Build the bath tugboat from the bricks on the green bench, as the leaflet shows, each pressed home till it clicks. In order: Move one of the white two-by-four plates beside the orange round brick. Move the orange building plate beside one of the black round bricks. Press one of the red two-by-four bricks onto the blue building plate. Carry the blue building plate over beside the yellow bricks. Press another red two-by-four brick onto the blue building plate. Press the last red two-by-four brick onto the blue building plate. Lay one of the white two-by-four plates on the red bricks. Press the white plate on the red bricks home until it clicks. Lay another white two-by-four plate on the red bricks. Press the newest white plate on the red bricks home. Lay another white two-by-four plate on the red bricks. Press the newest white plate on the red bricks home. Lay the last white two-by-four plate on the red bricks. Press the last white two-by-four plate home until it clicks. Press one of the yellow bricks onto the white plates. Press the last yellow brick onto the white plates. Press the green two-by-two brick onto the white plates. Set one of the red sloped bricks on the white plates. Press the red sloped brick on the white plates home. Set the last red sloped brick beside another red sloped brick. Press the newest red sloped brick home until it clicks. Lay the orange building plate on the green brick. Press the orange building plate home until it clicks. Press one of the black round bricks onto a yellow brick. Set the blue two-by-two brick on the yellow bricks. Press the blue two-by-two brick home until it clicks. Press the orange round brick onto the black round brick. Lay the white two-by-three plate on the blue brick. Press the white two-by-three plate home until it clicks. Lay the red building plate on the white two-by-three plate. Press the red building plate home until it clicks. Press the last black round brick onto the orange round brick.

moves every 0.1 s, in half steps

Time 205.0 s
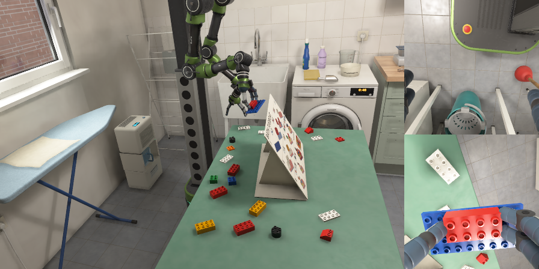C526 R548648629529596503551482584057t500465644i512539646m488539646e473610690 L540724776504600498408504538126t500575645i512426647m488426647e500605793

B487493510
B493496505
B497497502
B497495504
B493489509
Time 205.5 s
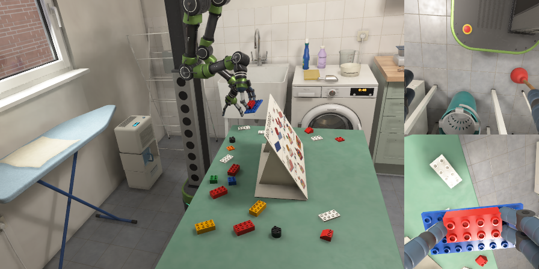C526 R546648629528596503550482585057t500465644i512539646m488539646e469610689 L535725776503600498407504536126t500575645i512426647m488426647e494605792

B488483514
B484477519
B480472524
B477466528
B474462532
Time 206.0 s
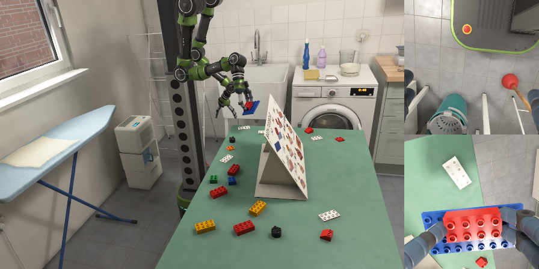C526 R541648625528596505543482588057t500465644i512539646m488539646e460610679 L519725771503600498404504529126t500575645i512426647m488426647e478605783

B471457535
B469453539
B467449542
B464445545
B462442548
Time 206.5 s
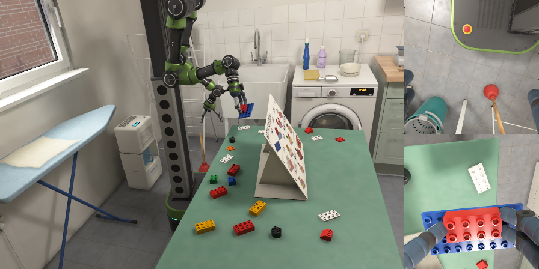C526 R533648615527596509530482594057t500465644i512539646m488539646e445610657 L490725756504600499401504516126t500575645i512426647m488426647e448605763

B461439550
B460438551
B458436552
B458435553
B458435554
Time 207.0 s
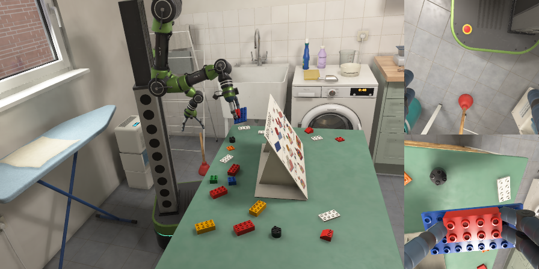C526 R524648601525596514513482598057t500465644i512539646m488539646e430610626 L456725732504600500400504497126t500575645i512426647m488426647e413605731

B459435553
B459436553
B459437552
B460439550
B462441548
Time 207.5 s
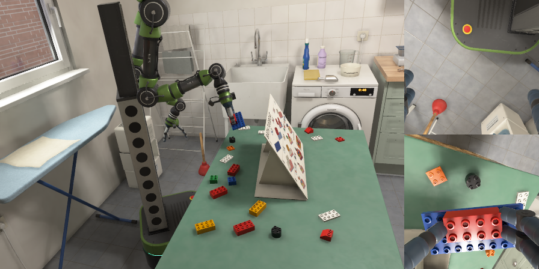C526 R518648585522596519494482598057t500465644i512539646m488539646e421610592 L427724701504600500402504479126t500575645i512426647m488426647e385605692

B464445546
B466448543
B468452540
B471456536
B473461533
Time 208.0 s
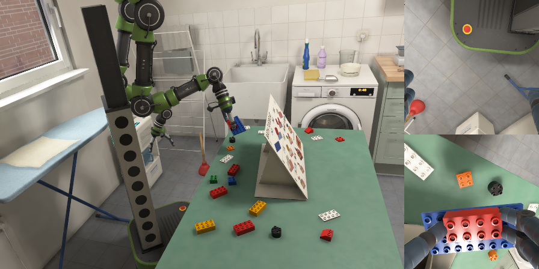C526 R515648571519596522480482596057t500465644i512539646m488539646e418610564 L408724672504600501407504464126t500575645i512426647m488426647e368605657

B476465529
B480470525
B484476520
B488482515
B491488510
